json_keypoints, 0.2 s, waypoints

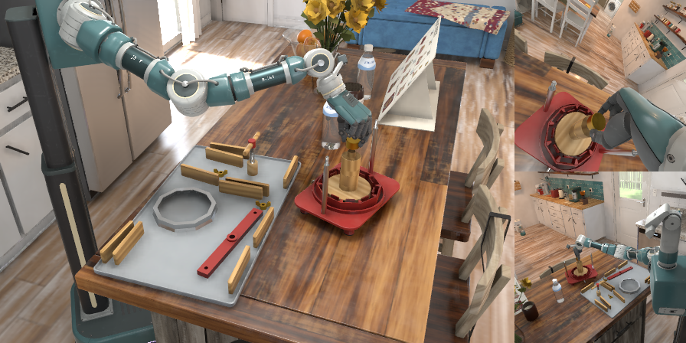R 670 -541 205, 2 3 -100, 62 -79 -1, 18, tips 15 23 124, 15 67 125, 7 45 63, -10 42 56, -22 42 51. Base. Camera 79 -1581 904, 25 79 -56, 95 -31 -2
{"arm": {"points": [668.1, -543.9, 325.0, 658.8, -526.1, 205.2, 682.0, -555.6, 204.9], "thumb": [14.8, 23.5, 124.1], "index": [14.7, 66.9, 125.4], "middle": [6.6, 45.0, 62.7], "ring": [-10.0, 42.1, 56.2], "little": [-21.8, 41.6, 50.5]}, "base": [0.0, 0.0, 0.000]}

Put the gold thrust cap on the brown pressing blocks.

{"arm": {"points": [667.8, -545.1, 321.9, 663.7, -534.1, 201.9, 677.5, -551.8, 201.9], "thumb": [16.3, 36.5, 121.3], "index": [17.0, 54.2, 122.2], "middle": [6.6, 45.0, 62.6], "ring": [-10.5, 41.5, 56.8], "little": [-21.4, 41.6, 50.4]}, "base": [-0.2, 0.2, 0.000]}
